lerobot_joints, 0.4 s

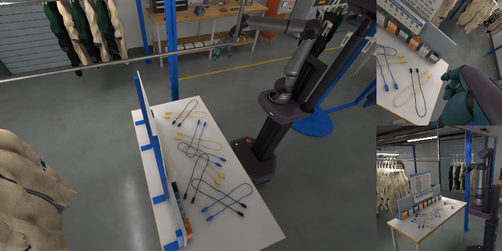R joints 44 1 -4 93 30 63 -57, 410 -250 480, 0 0 -100, 100 0 0, 80, tips 15 -12 123, 17 106 124, 4 61 109, -12 62 113, -26 76 109. Torso joints 764. Base. Camera 992 695 1087, -23 -61 -76, -94 34 1
{"j1.pos": 44.3, "j2.pos": 0.9, "j3.pos": -4.1, "j4.pos": 92.7, "j5.pos": 30.2, "j6.pos": 63.4, "j7.pos": -56.6, "grip.pos": 83, "thumb_x.pos": 15.0, "thumb_y.pos": -12.0, "thumb_z.pos": 123.1, "index_x.pos": 17.3, "index_y.pos": 105.6, "index_z.pos": 124.0, "middle_x.pos": 4.0, "middle_y.pos": 60.5, "middle_z.pos": 108.7, "ring_x.pos": -12.3, "ring_y.pos": 61.7, "ring_z.pos": 113.0, "little_x.pos": -25.7, "little_y.pos": 76.0, "little_z.pos": 108.7, "t1.pos": 763.7, "forward.pos": 0.0, "left.pos": 0.0, "turn_left.pos": 0.0}

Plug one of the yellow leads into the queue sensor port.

{"j1.pos": 44.2, "j2.pos": 0.8, "j3.pos": -4.1, "j4.pos": 92.6, "j5.pos": 30.2, "j6.pos": 63.4, "j7.pos": -56.4, "grip.pos": 75, "thumb_x.pos": 14.9, "thumb_y.pos": -12.0, "thumb_z.pos": 123.1, "index_x.pos": 15.7, "index_y.pos": 105.6, "index_z.pos": 124.2, "middle_x.pos": 5.8, "middle_y.pos": 43.2, "middle_z.pos": 75.2, "ring_x.pos": -9.7, "ring_y.pos": 39.4, "ring_z.pos": 70.4, "little_x.pos": -21.7, "little_y.pos": 38.0, "little_z.pos": 62.0, "t1.pos": 763.8, "forward.pos": 0.0, "left.pos": 0.0, "turn_left.pos": 0.0}
